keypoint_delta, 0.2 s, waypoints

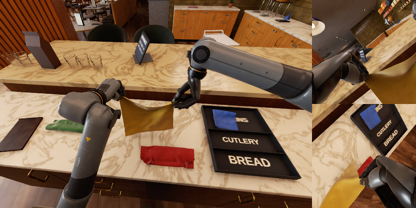R 83 371 375, -74 66 -12, 67 73 -15, 0, tips 16 42 124, 24 50 125, 6 47 125, -13 48 121. L -150 360 400, 9 87 48, -16 49 -86, 0, tips 17 -45 123, 24 -53 125, 6 -49 123, -13 -48 121. Base. Head 6 46. Camera 644, 0 72 70, 100 0 0

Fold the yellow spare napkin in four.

R501506501496494497501500494t505530485i498481491m500492495r500500500 L496505499502497505503496504t504475488i499517492m500507497r500499500 B500500500
